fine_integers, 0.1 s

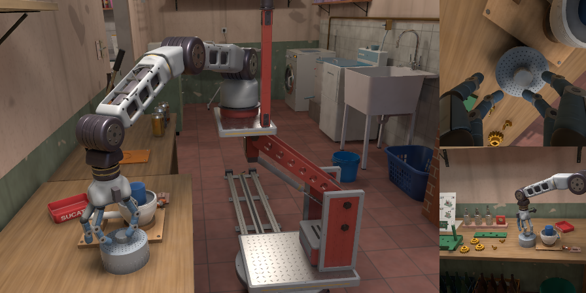R 598 673 94, 0 0 -100, -83 -56 0, 99, tips 18 -57 147, 18 57 146, -18 24 147, -18 -25 146. Camera 391 1418 577, -6 -93 -35, -100 8 -3
59796,67346,9410,27701,-14814,67,9861,1847,-5734,14694,1842,5727,14631,-1842,2449,14658,-1842,-2489,14650

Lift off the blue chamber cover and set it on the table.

59618,66619,11106,28295,-13655,869,8587,1847,-4684,14694,1842,5177,14631,-1842,3749,14658,-1842,-3789,14650
